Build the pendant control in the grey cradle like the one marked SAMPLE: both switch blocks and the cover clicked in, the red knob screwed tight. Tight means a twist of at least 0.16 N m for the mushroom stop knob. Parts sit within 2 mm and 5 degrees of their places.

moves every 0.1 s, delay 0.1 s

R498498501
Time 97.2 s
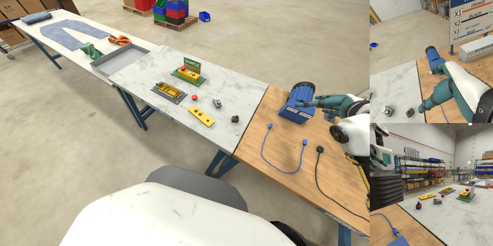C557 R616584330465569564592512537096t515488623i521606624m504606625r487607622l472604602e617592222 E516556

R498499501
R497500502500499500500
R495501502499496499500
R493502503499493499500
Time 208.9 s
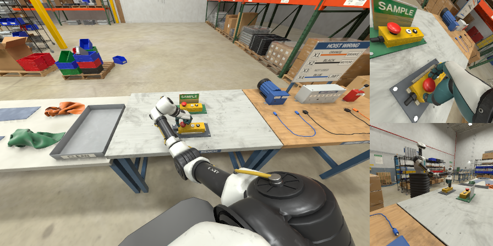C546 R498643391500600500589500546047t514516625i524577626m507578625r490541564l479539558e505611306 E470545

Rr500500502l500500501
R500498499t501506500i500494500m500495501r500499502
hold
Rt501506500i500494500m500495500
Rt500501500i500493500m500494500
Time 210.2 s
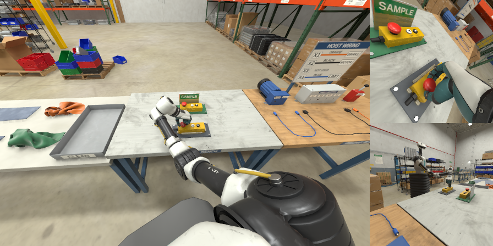C546 R498643391500600500589500546033t515522624i524569626m506570625r490540562l479539556e505611306 E470545

R500499499501504500500r500500497l500500498
R500499498500506500500r500500497l500500498
R500499498500508500500
R500499498500510500500r500501497l500501498
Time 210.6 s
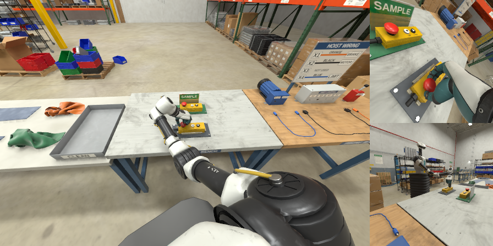C546 R498643391500600500592500540032t514522624i524569626m506570625r490540559l479539554e505609307 E470545

R500499498500511500500
R500499498500511500500
R500499498500511500500t505522494r500501499l500501499
R500499498500511500500
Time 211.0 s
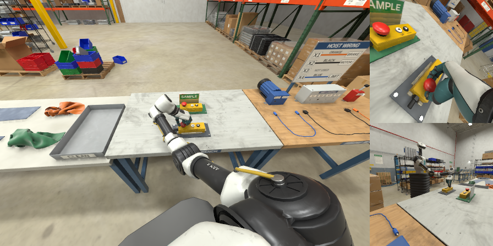C546 R498643391500600501596500527032t512522624i524568626m507570625r490541557l478541552e503606310 E470545

R500499498499512500500
R500499498500512500500t507522495m499489496r500501499l500501499
R500499498500509500500
R500499497500505500500
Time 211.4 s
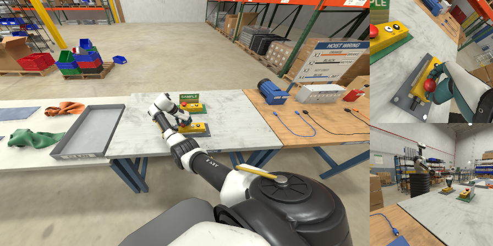C546 R498643391500600500599500513032t512522624i524568626m506570625r490542556l478542551e502602313 E470545

hold
Rt509522494r499501500
R500499498
Rt507517497i498492498m500492498r500501500
R500499498500500500500t502506499i499497499m500497499r501500500
Rt500499500i500501500m500501500
R500499498500499500500t500497500i500503500m500503500r500499500
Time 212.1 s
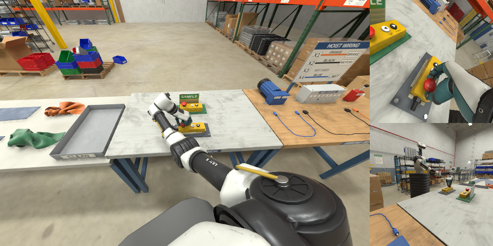C546 R498643391500600500599500512033t512521624i524569626m506571625r490543556l478542551e502602313 E470545

Rt500495500i500505500m500505500
Rt501484500i500519500m500516500r500498503l501498503
R499496499t502483500i499519500m500516500r500498506l500499503
R499491499t503489500r500500505l501498506
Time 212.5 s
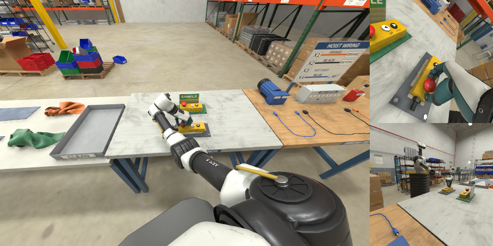C546 R499644391500600500599500513055t512511625i525581626m506581625r490541558l478541552e502602313 E470545

R500485499501500500500i499504500r500500503l500499503
R503475498506500501500r500500502l501498503
R507468495512500502500t500501500i500499500r500500502l501499503
R512465492520500503500
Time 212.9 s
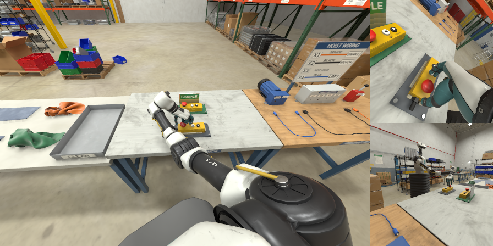C546 R499637391499600505599500513070t515504624i523589626m506589625r491541563l479539557e503605310 E470545

R516466490526500504500r500500502l500500502
R519467490531500505500r499500502
R520466490534500506500
R520467490534500506500r500500501
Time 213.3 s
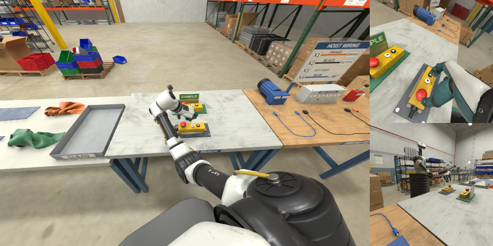C546 R505624389493592539599502513069t515504624i523589626m506589625r490541565l479539559e509618299 E470545

R519469490533500506500
R515475492527500504500
R510482494519500503500
R505489497511500502500
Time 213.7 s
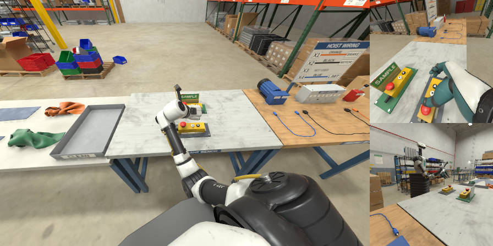C546 R511614388487571569599504515069t515504624i523589626m506589625r490541566l479539559e514625289 E470545

hold
hold
hold
hold
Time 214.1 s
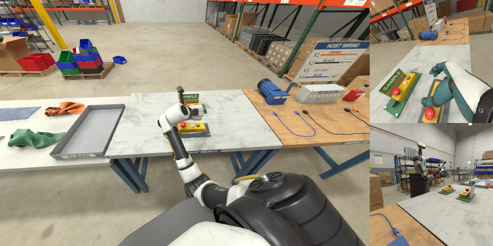C546 R513611388485564575599505515069t515504624i523589626m506589625r490541566l479539559e515627287 E470545

hold
hold
hold
hold
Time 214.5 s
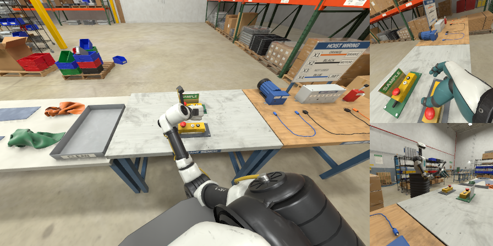C546 R513611388486564575599504515069t515504624i523589626m506589625r490541566l479539559e515627287 E470545

hold
hold
hold
hold
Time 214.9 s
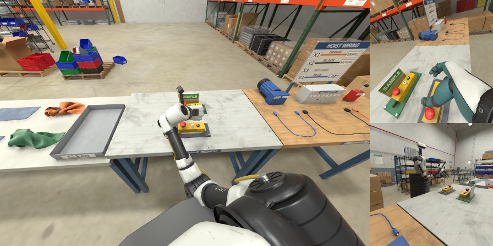C546 R513611388486564575599504515069t515504624i523589626m506589625r490541566l479539559e515627287 E470545

done
